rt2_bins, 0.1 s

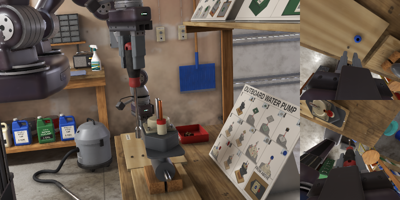R 331 -306 432, -1 0 -100, 58 -82 -1, 32. L 385 150 99, 0 -1 -100, 27 -96 1, 19. Base. Camera 267 -1110 533, 12 97 -23, 99 -14 -7

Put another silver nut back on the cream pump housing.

0 128 128 128 128 128 128 193 128 129 119 128 128 128 204 128 128 128
